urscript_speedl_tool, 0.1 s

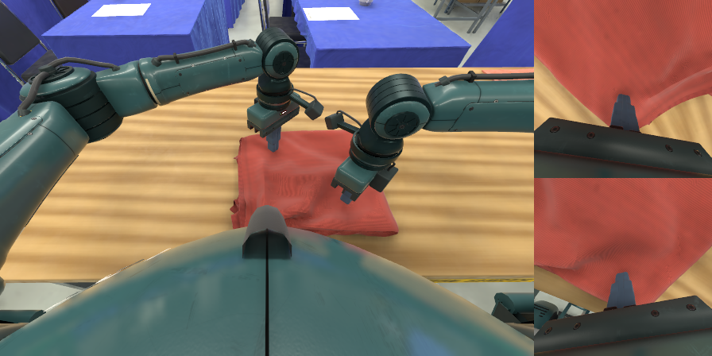R 163 372 224, 2 100 -1, 70 -1 71, 0. L 15 373 369, 0 100 -1, -71 -1 -70, 0. Base. Head 0 54. Camera 1215, 0 81 59, 100 0 0

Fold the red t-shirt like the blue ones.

speedl(in_tool([0.000, 0.000, 0.000, 0.00, 0.00, 0.00]), a=5) # right
rq_move(255) # right
speedl(in_tool([0.000, 0.000, 0.017, 0.00, 0.00, 0.00]), a=5) # left
rq_move(255) # left
set_base([0.000, 0.000, 0.00])
set_head([0.00, 0.00])
